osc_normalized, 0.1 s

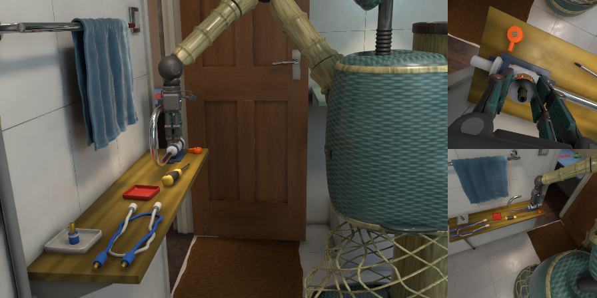R 674 -292 87, 2 0 -100, 8 100 0, 41. Base. Camera 573 1246 457, -5 -96 -27, -100 6 -4

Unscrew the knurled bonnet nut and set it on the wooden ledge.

[0.000, 0.000, 0.000, 0.001, 0.003, 0.341, 0.43, 0.000, 0.000, 0.000]
